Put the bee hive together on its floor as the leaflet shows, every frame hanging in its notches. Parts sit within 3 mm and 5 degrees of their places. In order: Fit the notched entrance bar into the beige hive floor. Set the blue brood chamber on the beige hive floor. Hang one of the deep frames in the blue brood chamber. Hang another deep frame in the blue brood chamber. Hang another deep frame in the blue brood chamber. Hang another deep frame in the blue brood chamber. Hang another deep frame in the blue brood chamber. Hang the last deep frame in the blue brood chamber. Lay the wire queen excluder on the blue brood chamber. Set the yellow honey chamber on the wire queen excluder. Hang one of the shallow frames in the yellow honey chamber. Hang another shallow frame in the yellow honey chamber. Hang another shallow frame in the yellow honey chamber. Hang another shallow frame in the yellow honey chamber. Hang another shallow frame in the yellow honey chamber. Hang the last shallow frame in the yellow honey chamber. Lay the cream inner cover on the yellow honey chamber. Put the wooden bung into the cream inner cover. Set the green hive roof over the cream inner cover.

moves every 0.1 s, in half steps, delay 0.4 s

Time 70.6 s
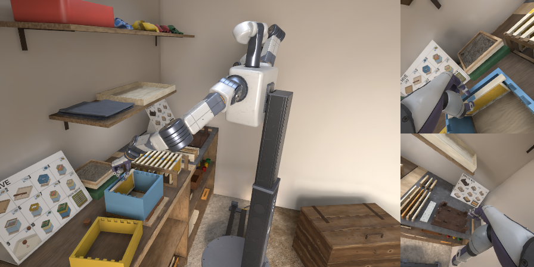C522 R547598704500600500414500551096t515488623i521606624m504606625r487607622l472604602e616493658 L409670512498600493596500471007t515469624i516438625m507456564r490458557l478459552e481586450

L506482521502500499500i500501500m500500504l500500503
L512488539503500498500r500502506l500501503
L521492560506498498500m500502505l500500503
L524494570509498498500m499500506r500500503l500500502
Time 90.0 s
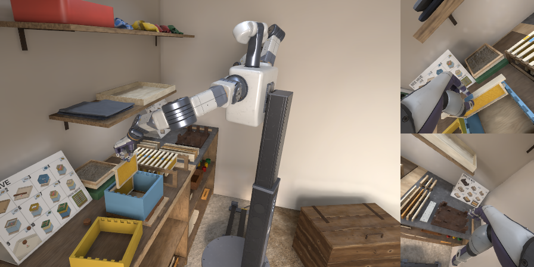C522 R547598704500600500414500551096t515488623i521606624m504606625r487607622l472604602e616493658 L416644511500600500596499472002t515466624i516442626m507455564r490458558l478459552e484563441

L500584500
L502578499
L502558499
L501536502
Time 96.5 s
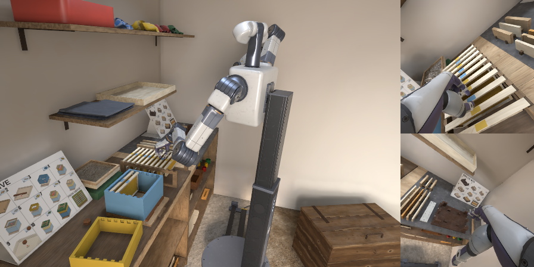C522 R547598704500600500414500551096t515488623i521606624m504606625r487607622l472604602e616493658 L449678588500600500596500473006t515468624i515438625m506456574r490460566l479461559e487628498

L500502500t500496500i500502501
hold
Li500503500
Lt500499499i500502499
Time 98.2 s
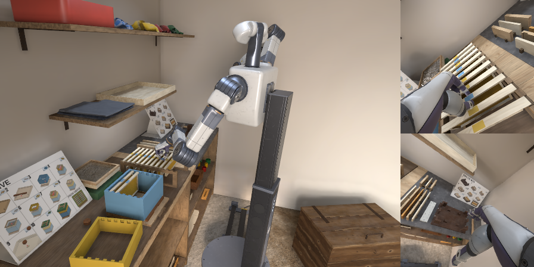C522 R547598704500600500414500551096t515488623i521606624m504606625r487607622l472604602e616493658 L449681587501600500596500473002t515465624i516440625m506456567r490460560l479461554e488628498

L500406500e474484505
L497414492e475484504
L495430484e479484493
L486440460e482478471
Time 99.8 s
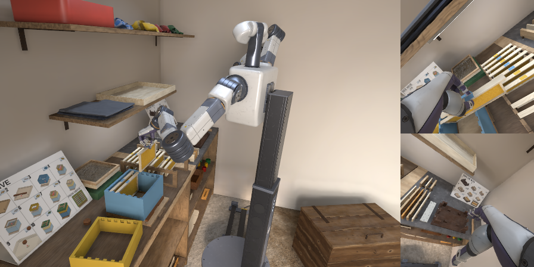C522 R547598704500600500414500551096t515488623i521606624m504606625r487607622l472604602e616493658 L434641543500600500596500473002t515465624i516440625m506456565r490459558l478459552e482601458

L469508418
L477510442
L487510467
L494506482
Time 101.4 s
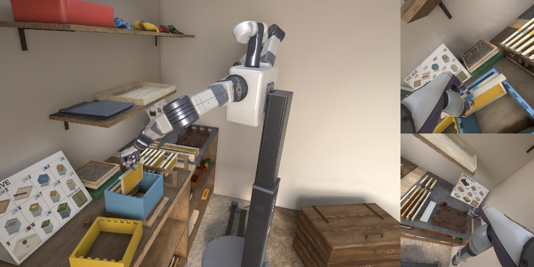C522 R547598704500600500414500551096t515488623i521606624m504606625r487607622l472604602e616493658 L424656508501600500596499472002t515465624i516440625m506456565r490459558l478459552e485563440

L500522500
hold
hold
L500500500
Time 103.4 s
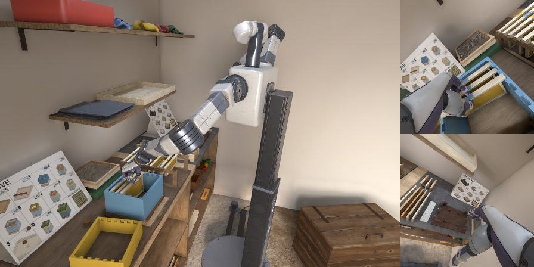C522 R547598704500600500414500551096t515488623i521606624m504606625r487607622l472604602e616493658 L423673508501600501596499473002t515465624i516440625m506456565r490458558l478459552e490584442

Lt500501500m500501503r500500502l500501502
Lm500502504r500502503l500501504
Lm500502505r500501506l500501503
Lm500502504
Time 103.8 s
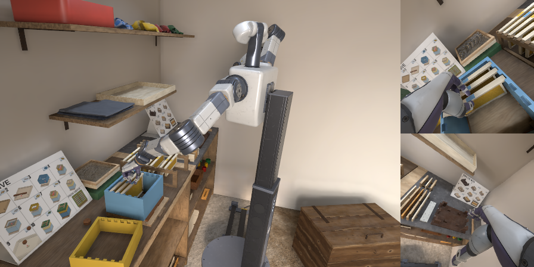C522 R547598704500600500414500551096t515488623i521606624m504606625r487607622l472604602e616493658 L423673508501600501596499473005t515467624i516438625m506456565r490459558l478459552e490584442

L500490500m500500502l500500502
L500480500m500500502r500500502
L501468507r500500502
L502460522m500500502l501500502
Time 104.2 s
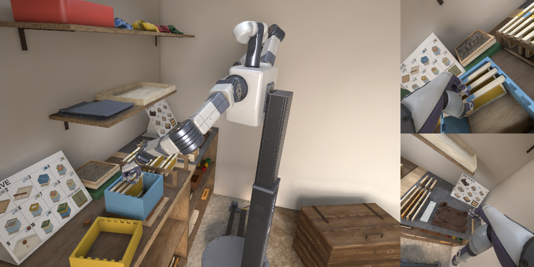C522 R547598704500600500414500551096t515488623i521606624m504606625r487607622l472604602e616493658 L423673508501600501596499473005t515468624i516437625m506458569r490461562l478460555e490584442

L502460549m500499502l501501502
L503468576l501501502
L505484598
L506494609m500499501
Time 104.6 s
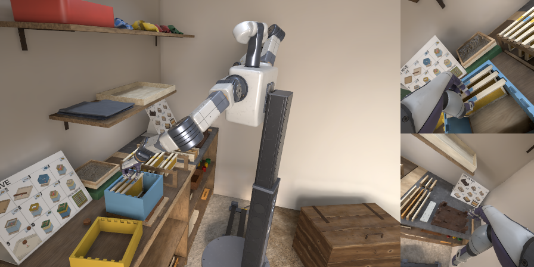C522 R547598704500600500414500551096t515488623i521606624m504606625r487607622l472604602e616493658 L424668509501600501596499473005t515468624i516437625m506458571r490460565l478460557e489581442

L505502610m500499501
L506504612
L506508609
L506508609
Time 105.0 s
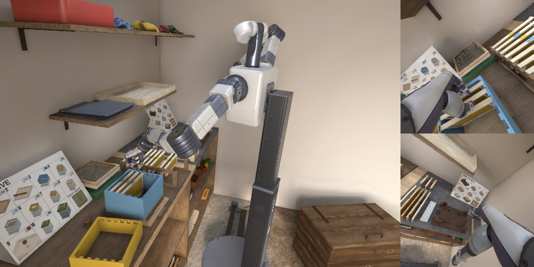C522 R547598704500600500414500551096t515488623i521606624m504606625r487607622l472604602e616493658 L424662526501600501596499473005t515468624i516438625m506457573r490460566l479461559e488590447

L506510609498498501500e481554596
L508512611
L506514609
L507516606
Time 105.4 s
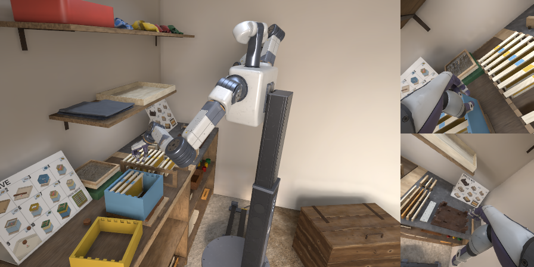C522 R547598704500600500414500551096t515488623i521606624m504606625r487607622l472604602e616493658 L425663550501600501596499473006t515468624i516438625m507457574r490460566l479461559e484609465

L507520606
L506526599
L505530575
L503532546
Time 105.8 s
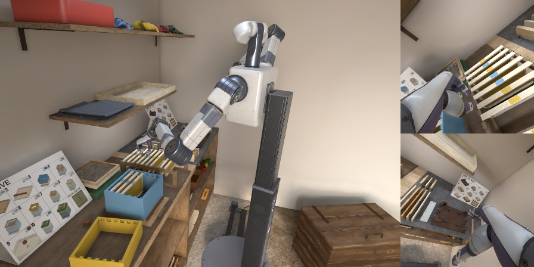C522 R547598704500600500414500551096t515488623i521606624m504606625r487607622l472604602e616493658 L426666573501600500596499474006t515468624i516438625m507457574r490460566l479461559e481620486

L500530520
L502524506
L502514499e499500498
L500506500
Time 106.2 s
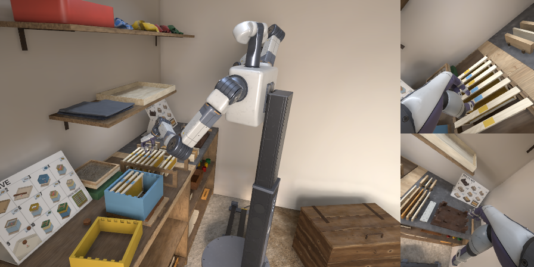C522 R547598705500600500414500551096t515488623i521606624m504606625r487607622l472604602e616493658 L427672592501600499596499474006t515468624i516438625m506457574r490460566l479461559e481624506

hold
hold
L502504499498500501500
L502510496
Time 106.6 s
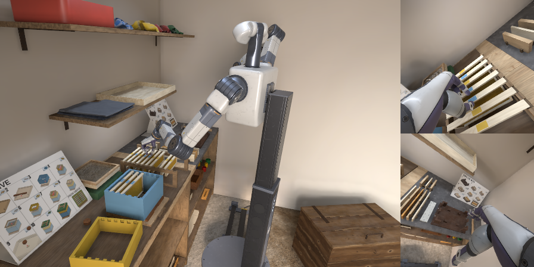C522 R547598704500600500414500551096t515488623i521606624m504606625r487607622l472604602e616493658 L427676594501600500596499474006t515468624i516438625m507457574r490460566l479461559e481625509

L502516496
L499518498501500502500
L498518501
L500514500
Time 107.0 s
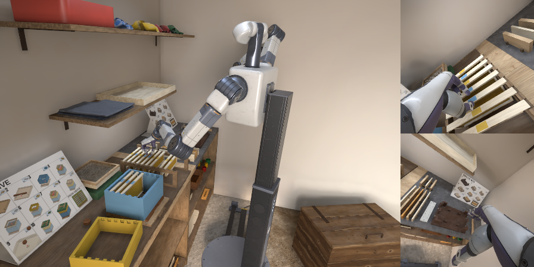C522 R547598704500600500414500551096t515488623i521606624m504606625r487607622l472604602e616493658 L428677594500600499596500474006t515468624i516438625m507457574r490460566l479461559e481625509

L500508500
hold
hold
L500502500t500497501i500503501
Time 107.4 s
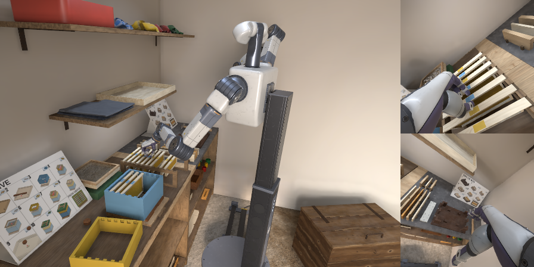C522 R547598704500600500414500551096t515488623i521606624m504606625r487607622l472604602e616493658 L427680594499600500596500474005t515468624i516438625m506457574r490460566l479461559e482626509

hold
Lt500496500i500505500
Lt500497499
Lt501493497i501508497m500500498r500499499l500500499
Lt501492497i501509497m500500497r500500497l501500497
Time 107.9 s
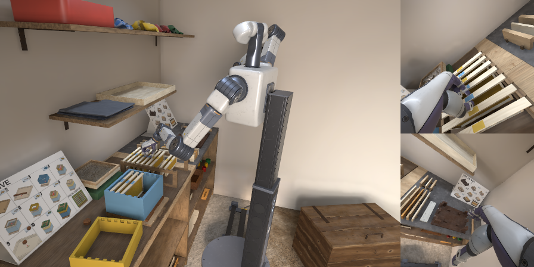C522 R547598704500600500414500551096t515488623i521606624m504606625r487607622l472604602e616493658 L427681594499600500596501474004t515467624i516439625m506457574r490460566l479461559e483626509

Lt501491497i502509497m500500497
Lm500500497r500500497
Lt501491498m500500497r500500497l500500498
Lm500500497l500500498
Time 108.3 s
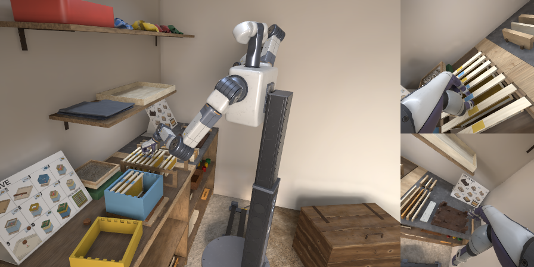C522 R547598704500600500414500551096t515488623i521606624m504606625r487607622l472604602e616493658 L427681594499600500596501474003t515466625i515440626m506457574r490460566l479461559e483626509

Lm500500497r500500497l500500498
L500498500
L500488500m500500497l500499498
L500476500r499499499
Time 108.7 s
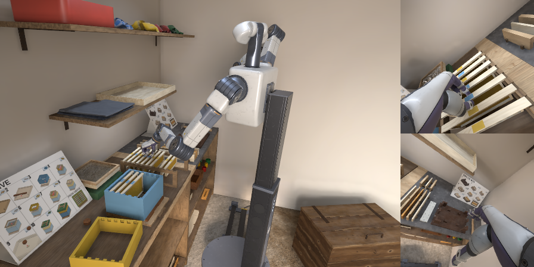C522 R547598704500600500414500551096t515488623i521606624m504606625r487607622l472604602e616493658 L427681594499600500596501474002t515466624i516441626m507456570r491460562l479461556e483626509

L500456500
L500436500
L500416500m500499499r500499499l500499499e476482496
L501406502e473478498
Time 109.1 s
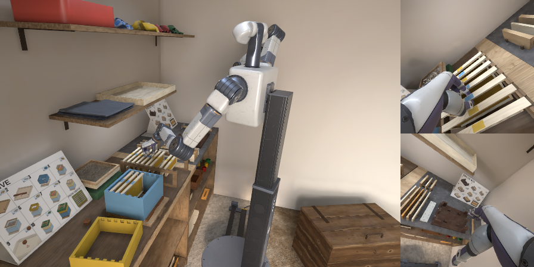C522 R547598704500600500414500551096t515488623i521606624m504606625r487607622l472604602e616493658 L428680594499600500596501474002t515466624i516441626m507456567r491460559l479461554e483626509

L500416497e476480498
L500430490
L501438469
L501442446
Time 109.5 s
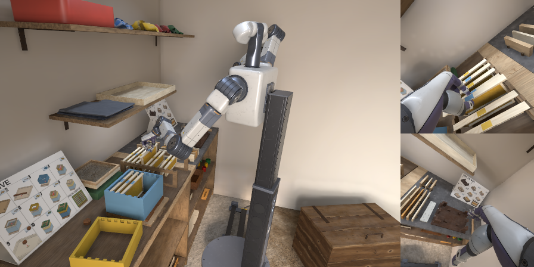C522 R547598704500600500414500551096t515488623i521606624m504606625r487607622l472604602e616493658 L428667594499600500596501474002t515466624i516441626m507456565r490459559l479460553e480624508

L501456420
L500470406
L501480398
L502486395499502498500
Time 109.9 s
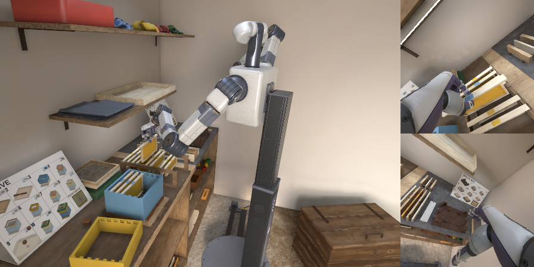C522 R547598705500600500414500551096t515488623i521606624m504606625r487607622l472604602e616493658 L428651591499600500596501474002t515466624i516441626m507455564r490459558l478459552e476620505

L502492395e518460392
L500492396e521450393
L501494393e528442392
L502496392e532430394
